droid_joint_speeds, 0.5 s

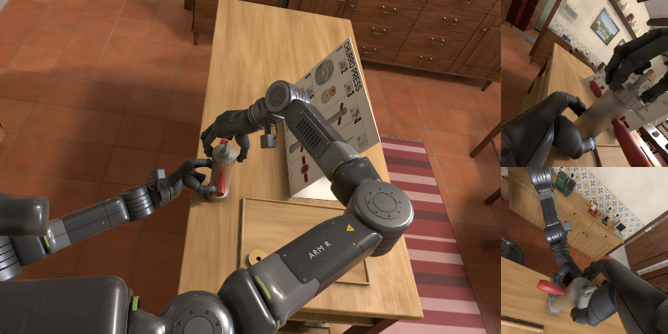R joints 99 66 -102 87 125 -65 -60, 474 -328 171, 0 -1 -100, 31 95 -1, 58, tips 15 10 125, 24 83 125, 6 84 125, -10 40 66, -21 39 60. L joints 43 -12 -70 55 -5 -6 123, 476 -323 64, -8 -97 -23, -100 8 0, 43, tips 15 -16 124, 23 -74 126, 7 -75 125, -10 -43 56, -22 -42 51. Torso joints 340. Base. Camera -114 -191 888, 59 -21 -78, -13 -98 17

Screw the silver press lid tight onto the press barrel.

[-0.12, -0.70, 0.07, -0.89, 0.01, -1.33, -1.89, 0.40, 0.000, 0.000, 0.000, 0.000, 0.000, 0.000, 0.000, 0.000, 0.000, 0.000, 0.000, 0.000, 0.000, 0.000, 0.000, 0.00, 0.00, 0.00, 0.00, 0.00, 0.00, 0.00, 0.71, 0.000, 0.000, 0.000, 0.000, 0.000, 0.000, 0.000, 0.000, 0.000, 0.000, 0.000, 0.000, 0.000, 0.000, 0.000, 0.001, 0.000, 0.000, 0.000]
